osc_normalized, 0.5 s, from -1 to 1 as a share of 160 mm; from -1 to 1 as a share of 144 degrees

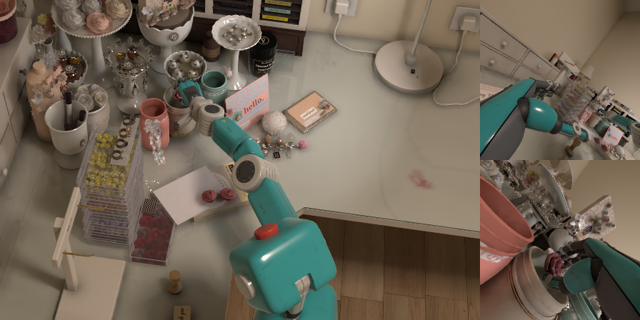R 382 -624 128, 36 -53 -77, 46 -62 64, 26, tips 10 13 81, 13 49 83, 3 50 82, -8 45 81, -18 45 72. L 321 69 179, -18 -97 16, -97 15 -17, 63, tips 10 8 81, 14 -69 82, 3 -70 83, -8 -70 80, -19 -69 68. Camera 143 682 1603, 3 -61 -79, -99 -13 6

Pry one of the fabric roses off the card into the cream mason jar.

[0.000, 0.000, 0.000, 0.000, 0.000, 0.000, -0.06, -0.003, -0.075, 0.010, -0.005, 0.052, 0.002, 0.000, 0.044, 0.003, 0.000, 0.034, 0.000, 0.000, 0.027, 0.000, 0.000, 0.000, 0.000, 0.000, 0.000, 0.000, -1.00, 0.000, 0.000, 0.000, 0.000, 0.000, 0.000, 0.000, 0.000, 0.000, 0.000, 0.000, 0.000, 0.000, 0.000, 0.000]
